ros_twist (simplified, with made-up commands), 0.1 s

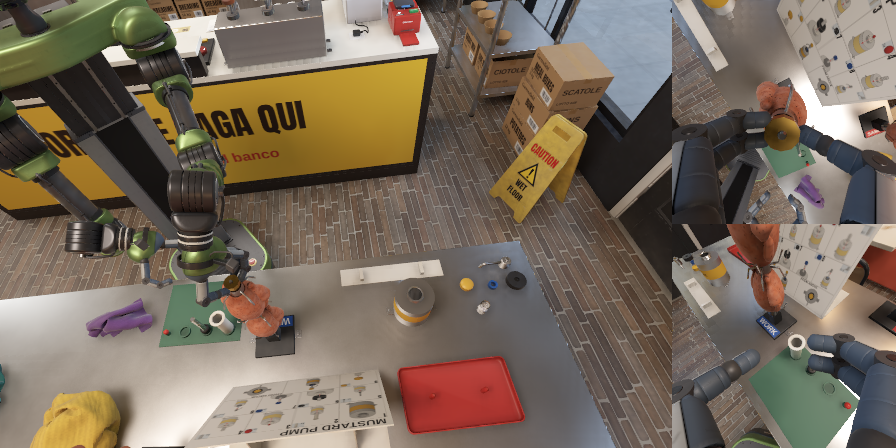R 578 -86 1064, 76 21 -61, 26 -97 0, 46, tips 0 -32 130, 12 31 130, -12 31 130. L 784 7 1188, 19 9 -98, 37 -93 -1, 23, tips 0 20 128, 12 -20 130, -12 -20 130. Base. Camera 1184 22 1830, -47 32 -82, 65 75 -8

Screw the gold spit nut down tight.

right_twist: {linear: {x: 0.000, y: 0.000, z: 0.000}, angular: {x: 0.00, y: 0.00, z: 0.00}}
right_gripper: {position: 0.046}
right_thumb: {thumb_x: 0.000, thumb_y: 0.000, thumb_z: 0.000}
right_index: {index_x: 0.000, index_y: 0.000, index_z: 0.000}
right_middle: {middle_x: 0.000, middle_y: 0.000, middle_z: 0.000}
left_twist: {linear: {x: 0.000, y: 0.000, z: 0.000}, angular: {x: 0.01, y: -0.04, z: -1.64}}
left_gripper: {position: 0.008}
left_thumb: {thumb_x: 0.000, thumb_y: 0.000, thumb_z: 0.000}
left_index: {index_x: 0.000, index_y: 0.000, index_z: 0.000}
left_middle: {middle_x: 0.000, middle_y: 0.010, middle_z: -0.008}
cmd_vel: {linear: {x: 0.000, y: 0.000}, angular: {z: 0.00}}
